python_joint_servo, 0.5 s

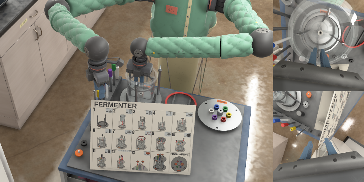R joints 99 35 -83 80 -86 102 -83, 908 -199 317, 0 0 -100, 77 63 0, 41. L joints 103 20 -101 109 99 -80 86, 652 -99 160, 0 0 -100, 4 100 0, 13. Torso joints 714. Base. Camera 1897 184 1304, -71 -17 -68, -25 97 2
right.servo_j([1.720, 0.610, -1.453, 1.399, -1.493, 1.784, -1.454])
right.gripper.move(0.041)
left.servo_j([1.798, 0.348, -1.769, 1.911, 1.721, -1.390, 1.493])
left.gripper.move(0.013)
torso.move(0.714)
base.move(0.000, 0.000, 0.000)

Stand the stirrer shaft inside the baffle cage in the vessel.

right.servo_j([1.702, 0.701, -1.445, 1.529, -1.486, 1.777, -1.440])
right.gripper.move(0.032)
left.servo_j([1.841, 0.356, -1.722, 1.904, 1.781, -1.438, 1.478])
torso.move(0.713)
